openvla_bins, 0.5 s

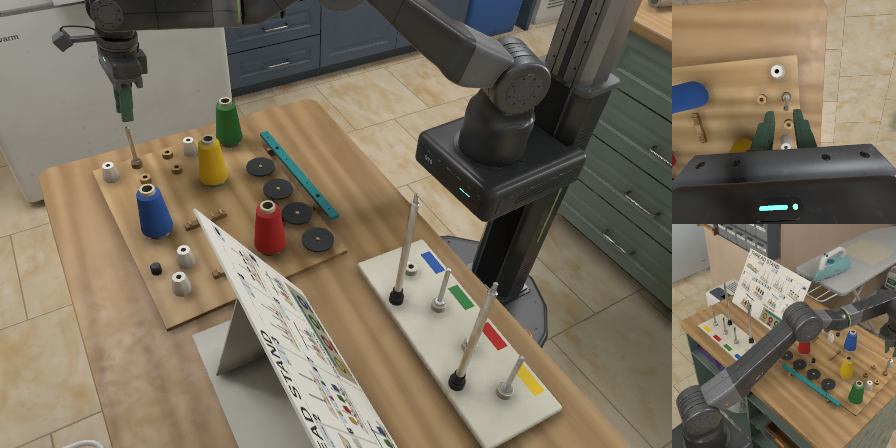R -400 -214 1051, -15 74 65, -52 -62 59, 24. Base. Camera 764, 4 -70 -72

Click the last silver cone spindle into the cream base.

124 128 130 128 128 128 55 128 128 128
